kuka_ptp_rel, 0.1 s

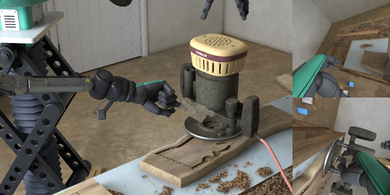R joints -7 42 -34 108 -35 -20 -3, 461 -189 96, 83 -33 -45, 37 93 0, 0, tips 33 78 94, 29 113 118, 5 40 64, -10 37 59, -22 37 54. L joints 47 11 -34 91 14 -92 33, 579 73 300, 0 0 -100, -100 0 0, 96, tips 15 12 123, 21 -106 124, 4 -106 125, -13 -107 122, -28 -104 102. Torso joints 380. Camera 572 -1360 694, -15 90 -42, 99 15 -4

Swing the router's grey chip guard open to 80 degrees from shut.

R: PTP_REL {A1 -0.44, A2 0.81, A3 0.29, A4 0.89, A5 0.37, A6 -0.26, A7 0.11}
R: SET_index({index_x 0.0, index_y -1.2, index_z 0.5})
